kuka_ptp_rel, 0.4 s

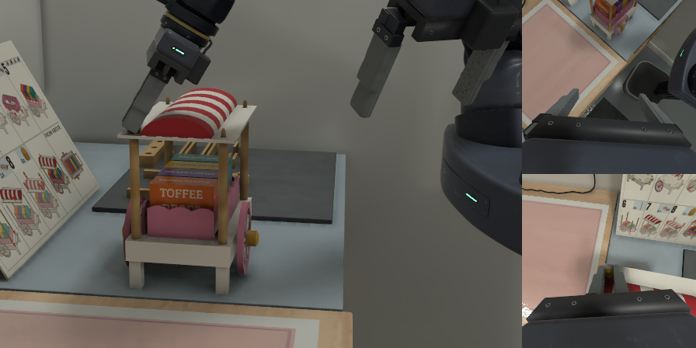R joints -44 61 -19 64 -21 42 41, 631 103 225, 50 4 -86, 7 -100 0, 16. L joints 37 2 -3 97 12 74 -107, 356 405 314, 22 -41 -88, -88 -47 0, 110. Torso joints 565. Base. Camera 546 1111 444, -7 -96 -28, -100 7 2

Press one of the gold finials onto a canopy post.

R: PTP_REL {A1 0.29, A2 -0.10, A3 0.31, A4 -0.08, A5 0.21, A6 0.25, A7 -0.31}
R: GRIP(30.6)
L: PTP_REL {A1 0.02, A2 -0.03, A3 -0.01, A4 0.06, A5 0.01, A6 -0.03, A7 -0.05}
